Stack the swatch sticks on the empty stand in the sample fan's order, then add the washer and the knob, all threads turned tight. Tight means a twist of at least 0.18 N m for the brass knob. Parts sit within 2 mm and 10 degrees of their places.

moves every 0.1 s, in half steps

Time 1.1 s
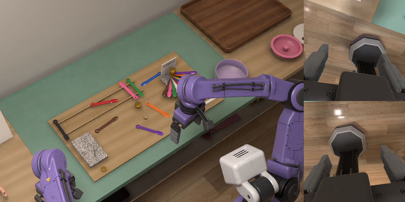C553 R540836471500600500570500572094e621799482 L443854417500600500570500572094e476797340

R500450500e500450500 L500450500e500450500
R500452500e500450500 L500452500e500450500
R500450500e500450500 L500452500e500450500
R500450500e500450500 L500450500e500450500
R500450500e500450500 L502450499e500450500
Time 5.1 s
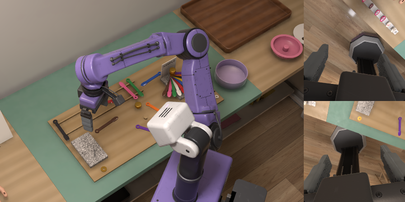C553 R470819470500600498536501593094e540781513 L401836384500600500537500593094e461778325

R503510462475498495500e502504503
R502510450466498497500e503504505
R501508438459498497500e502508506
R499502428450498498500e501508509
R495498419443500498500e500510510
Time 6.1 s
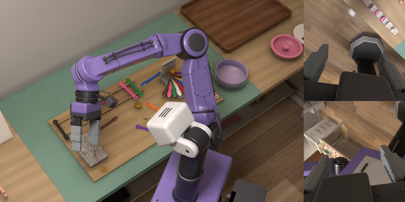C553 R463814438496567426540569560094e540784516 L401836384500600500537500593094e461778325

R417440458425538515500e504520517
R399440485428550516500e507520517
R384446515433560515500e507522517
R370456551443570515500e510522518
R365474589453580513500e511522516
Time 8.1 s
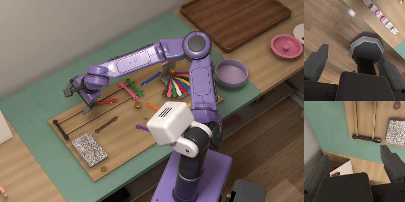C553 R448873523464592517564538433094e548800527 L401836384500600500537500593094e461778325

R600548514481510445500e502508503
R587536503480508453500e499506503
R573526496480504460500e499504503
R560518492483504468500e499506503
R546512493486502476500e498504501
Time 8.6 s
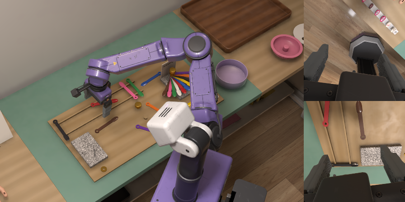C553 R464879524492600505568509427094e549802528 L401836384500600500537500593094e461778325

R531508493489502484500
R517504496493500490500
hold
hold
hold
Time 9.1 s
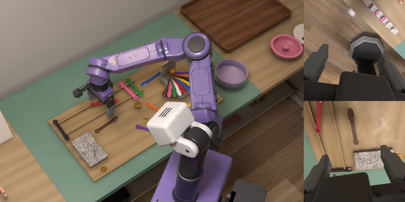C553 R468880523500600500568500427094e549802528 L401836384500600500537500593094e461778325

R500512500500500500492
R502530499500500500466
R502564499
R502592499500500500473
R500610500
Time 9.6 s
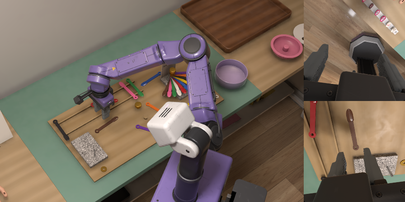C553 R468889523500600500568500427035e546805529 L401836384500600500537500593094e461778325

R500612500500500500491
R502592499
R502564499
R500532500
hold
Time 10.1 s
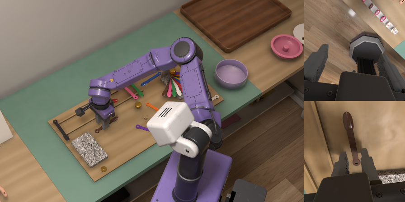C553 R468908523501600500568499427026e540811530 L401836384500600500537500593094e461778325

hold
hold
R500510500498502501500
R501520502
R501528502
R501528502
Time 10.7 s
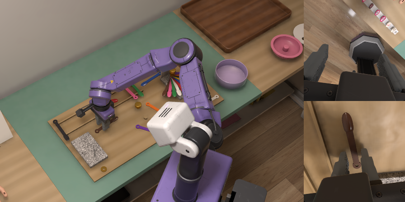C553 R468911523500600499567499426026e540812530 L401836384500600500537500593094e461778325

R500520500501500502500
R500512500
R500506500
hold
hold
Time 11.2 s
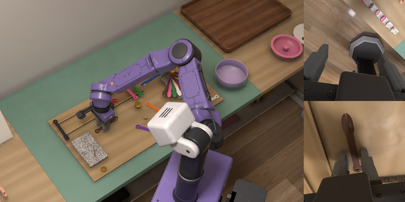C553 R468913523500600500567500426026e539813530 L401836383500600500537500593094e461778325

R500504500
R500502500
hold
R502502499500500500474
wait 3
R498498501
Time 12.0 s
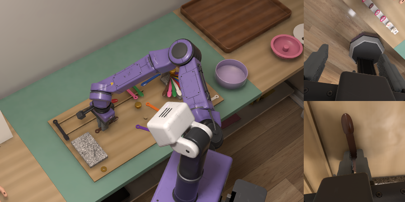C553 R469913523500600500567500426011e539813530 L401836384500600500537500593094e461778325

R499488498498498501500
R498472494500490500500
R496458476500466500500
R492450457500438500500
R490450436500408500500
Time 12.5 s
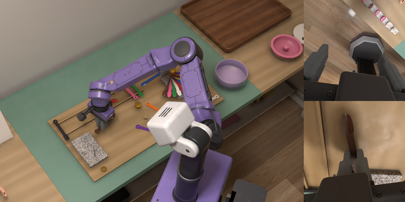C553 R468906518499600500583500444011e540810530 L401836384500600500537500593094e461778325

R488454423500390500500
R486460417499380498500
R485462415499378498500
R485466423500386500500
R489472432500402500500
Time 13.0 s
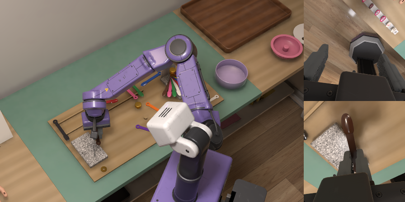C553 R465897501500600500596500528011e535804527 L401836384500600500537500593094e461778325

R493488454500430500500
R495502472500458500500
R498508487499480498500
hold
hold
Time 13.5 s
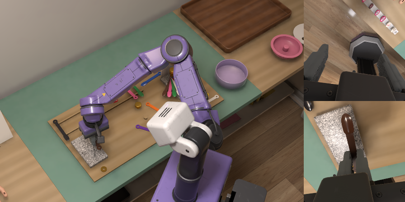C553 R464897496501600500585500552011e532802525 L401836384500600500537500593094e461778325

hold
R493500497
R485502493501500502500
R480502489
R479502488
R484500491
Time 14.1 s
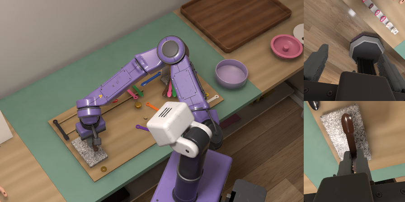C553 R461897494500600500585500552011e529802524 L401836384500600500537500593094e461778325

R492500496498500501500
hold
hold
hold
R500502500
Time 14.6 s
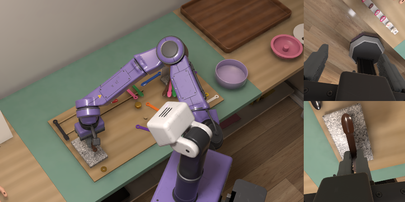C553 R460897494500600499585501552011e528802524 L401836384500600500537500593094e461778325

R500506500
R501518502
R501532502
R501544502
R501558502503500501500
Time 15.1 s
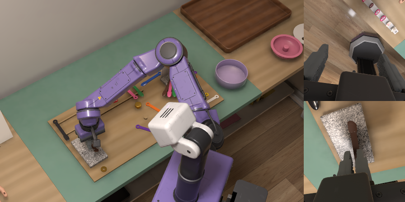C553 R460902494500600499585501552002e527804524 L402836383500600500537500593094e461778325

R499558503
R496538501
R500524500
hold
hold
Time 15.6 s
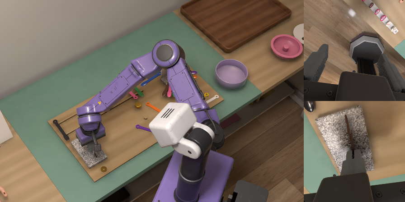C553 R460906494499600501585500552002e524806524 L402836383500600500537500593094e461778325

hold
R500516500
R500506500
R500496500
R500486500
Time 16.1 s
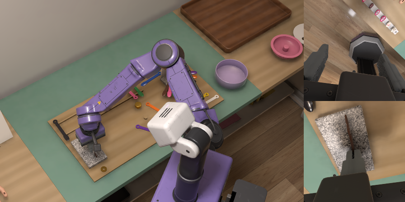C553 R460906494500600501585500552002e525806524 L401836384500600500537500593094e461778325

R500474500
R500466500
R500468500
R500476500
R500486500
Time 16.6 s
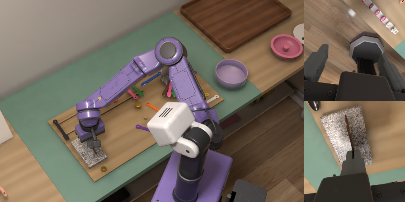C553 R460900494500600500585500552002e527803524 L401836384500600500537500593094e461778325

hold
R500498500
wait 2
R509498506
R522496514501500497500
R541500525504500492500
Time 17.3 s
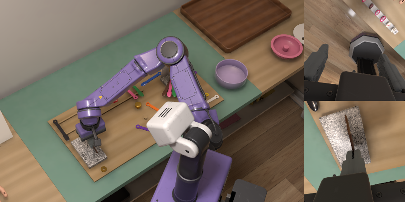C553 R461899495500600500585500552002e529803524 L401836384500600500537500593094e461778325

R559506532512500482500
R578516543520500466500
R591524551527500455500
R599528555531500447500
R598528557535500444500
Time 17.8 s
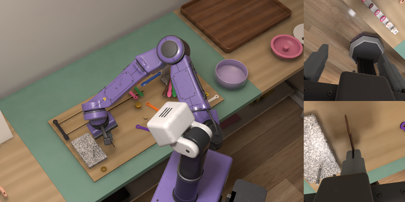C553 R478903504523596514582473550002e528800522 L401836384500600500537500593094e461778325

R587522552532500451500
R573520542526500460500
R548520527518500473500
R527522515509500484500
R511522505
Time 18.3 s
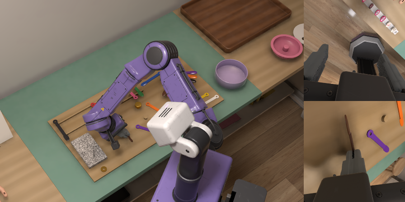C553 R492907512547583529571444543002e518800517 L401836384500600500537500593094e461778325

R504520502
hold
R500506500
hold
hold
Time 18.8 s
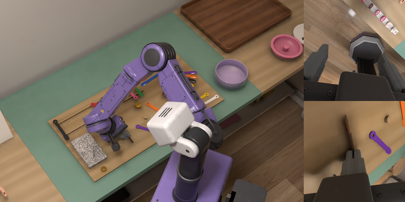C553 R492910513549582529570443543002e517801517 L401836384500600500537500593094e461778325

hold
R500500500500500500511
hold
hold
hold
R499496498
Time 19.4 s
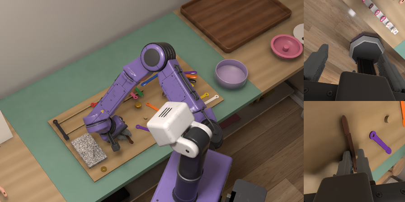C553 R492910513549582530570443543013e516801517 L401836384500600500537500593094e461778325

R496492498
R495490496499500503500
R495490496494500509500
R496492498486500522506
R500494500477500538500
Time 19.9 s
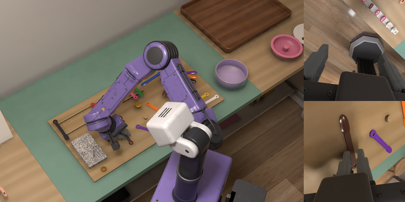C553 R491909512546584528572446544013e520800519 L401836384500600500537500593094e461778325

R504498502469500550511
R506498501463500559500
R502500499465500558500e680548546
R499498496473500548500
R498500494481498533500
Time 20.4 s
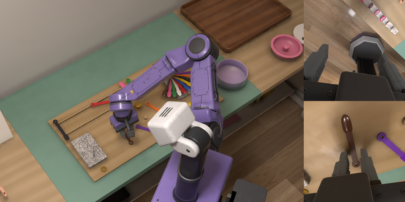C553 R492908513510599506585488552024e555806530 L401836384500600500537500593094e461778325

hold
R499500498496500505503
R500500500
hold
hold
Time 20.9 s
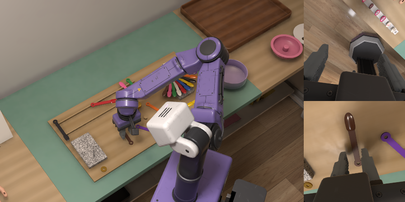C553 R492908512499600500585501552027e562810530 L401836384500600500537500593094e461778325

hold
hold
R502508499
R503518501
R504524499
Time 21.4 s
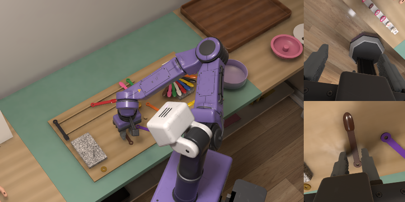C553 R492909512500600500585500552027e562810531 L401836384500600500537500593094e461778325

R503524501
R501518502
R500512500
hold
R500502500500498500473
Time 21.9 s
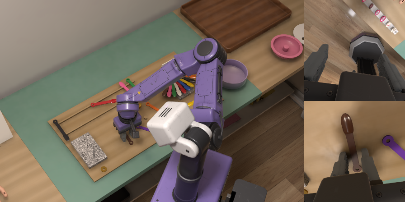C553 R492913512500600500585500552027e560812531 L401836384500600500537500593094e461778325

hold
hold
hold
R500498500
R495486496
R484470491500502500500
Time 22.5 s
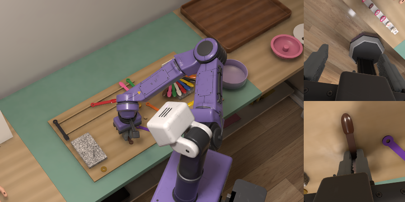C553 R492912512500600500585500553011e560811531 L401836384500600500537500593094e461778325

R452458477
R420452458500504500500
R389448441
R375446431500504500500
R376448430498504501500
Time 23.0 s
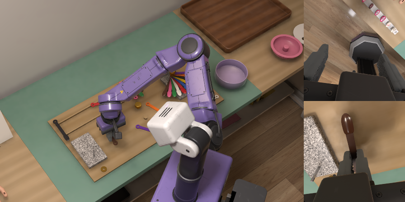C553 R475902504501600501586499551011e542804528 L401836384500600500537500593094e461778325

R391456437
R422476454
R452494473
R478504489
hold
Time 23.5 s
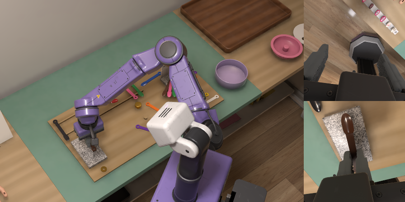C553 R459897494500600500587500550011e527801522 L401836384500600500537500593094e461778325

hold
hold
R502502499
R499506498
R499518498
R500530500
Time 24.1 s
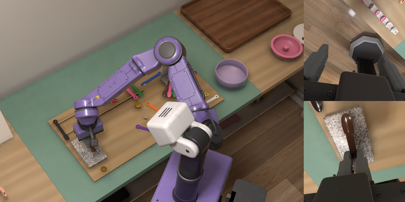C553 R459898494500600500587500550011e526802522 L401836384500600500537500593094e461778325

R500542500
R500550500
R500544500
R500534500
R500520500
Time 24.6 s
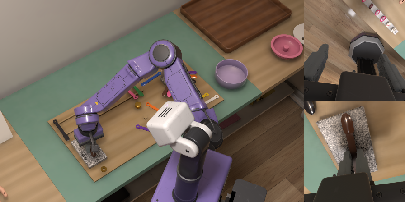C553 R459907494500600500587500550011e522806522 L401836384500600500537500593094e461778325

hold
hold
hold
R500500500500502500512
hold
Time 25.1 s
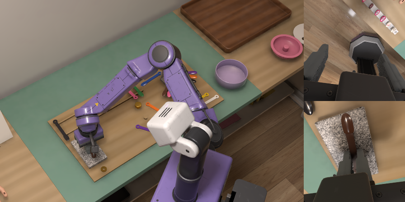C553 R459909494500600500587500550023e522806522 L401836384500600500537500593094e461778325

hold
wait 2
R502494499
R501486502
R503476505500498500500
R507472514
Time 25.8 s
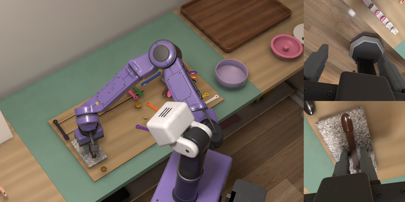C553 R459907494500600500587500549023e523805523 L401836384500600500537500593094e461778325

R520478540500496500500
R535488571500494500500
R548500605500492500500
R559504624500490500500
R564508635502490499500
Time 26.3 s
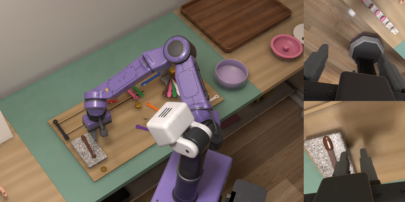C553 R465904507499600500585501553023e537806528 L401836384500600500537500593094e461778325

R567508639502490499503
R567508639502490499500
R567508639502488499500
R568508640501488497500
R567508639501490497500
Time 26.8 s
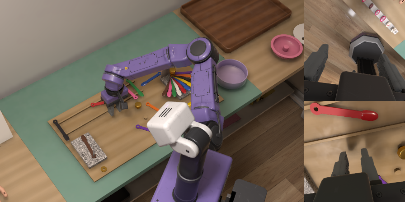C553 R481906540499600499580501560026e555813532 L401836384500600500537500593094e461778325

R565506633502490499500
R560506622502490499500
R547504596e514508500
R533500569503496498500e499492498
R517498539e496488498
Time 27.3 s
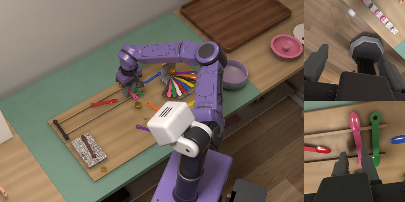C553 R492907563500600499576501565026e561817532 L401836384500600500537500593094e461778325

Re494492499
R502498506
hold
hold
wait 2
R498502497
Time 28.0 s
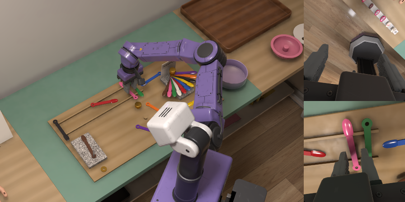C553 R493907566500600500576500565026e561816532 L401836384500600500537500593094e461778325

R495504493
R497504492
hold
hold
hold
R501506502
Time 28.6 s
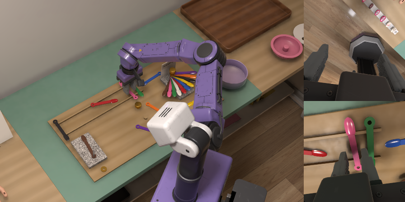C553 R493907565500600500576500565026e560816532 L401836384500600500537500593094e461778325

R499514503498500501500
hold
hold
R501500502
hold
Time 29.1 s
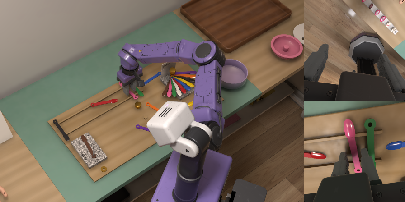C553 R493909566500600500576500565026e560816532 L401836384500600500537500593094e461778325

hold
hold
hold
R497504502500506500495
R496506505502514499500
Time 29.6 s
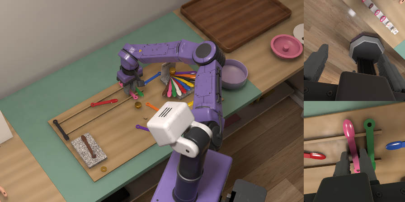C553 R493909566500600500576500565021e560817532 L401836384500600500537500593094e461778325

R496510505502514499500
R497510502
hold
R500502500500500500479
hold
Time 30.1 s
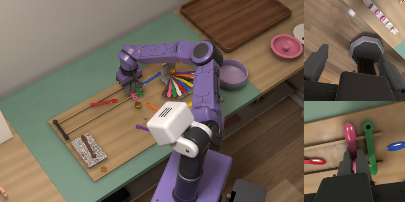C553 R492911567500600500580500560011e558817532 L401836384500600500537500593094e461778325

hold
hold
R499498498
R498486494
R493476486
R478470454500502500500
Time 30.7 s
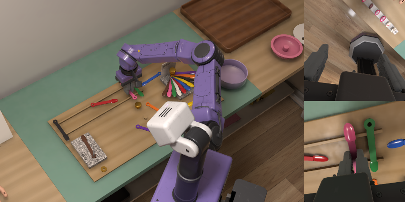C553 R491909565500600500580500560011e559816532 L401836384500600500537500593094e461778325

R461472422500504500500
R444474391500504500500
R435476375498504501500
R432476362498504501500
R430476361498506501500
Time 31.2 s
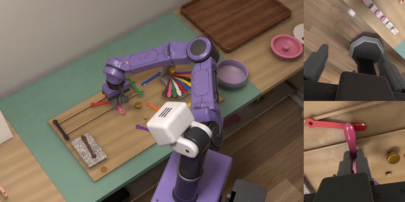C553 R479903541500600501582499557011e554810531 L401836384500600500537500593094e461778325

R429476359
R429476359498506501500
R429476359498506501500
R429476359498506501500
R434478370498504501500
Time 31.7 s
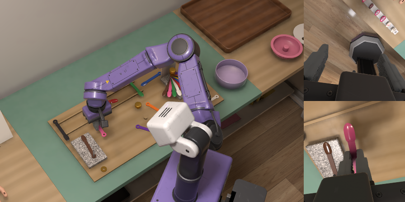C553 R464898511501600501584499554011e537802527 L401836384500600500537500593094e461778325

R443482386498504501500
R460494418
R476504451e463494482
R490508478
hold
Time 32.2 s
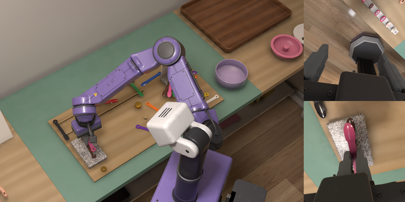C553 R457897497500600501585499552011e525800521 L401836384500600500537500593094e461778325

R499502498
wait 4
R501500502
R501498504
hold
R502498503
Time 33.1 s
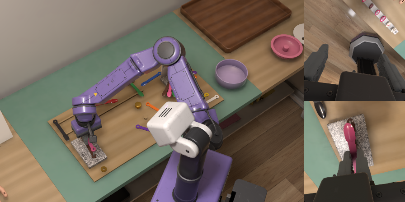C553 R457897497500600500585500552011e525800521 L401836384500600500537500593094e461778325

hold
hold
hold
R499502498
R499506496498502501500
R499518496
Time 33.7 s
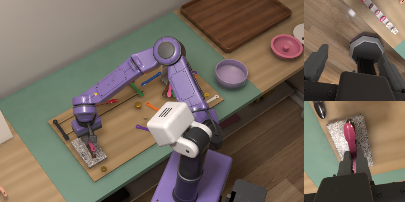C553 R457898497500600500585500552011e525800521 L401836384500600500537500593094e461778325

R501532497
R500542500
R500544500
R501542502
R501538502
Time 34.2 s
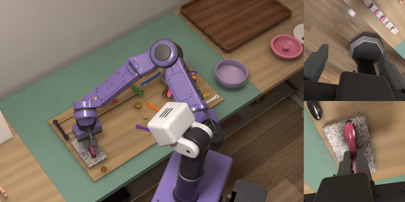C553 R457905497500600499586500551011e523804522 L401836384500600500537500593094e461778325

R500520500
hold
hold
hold
hold
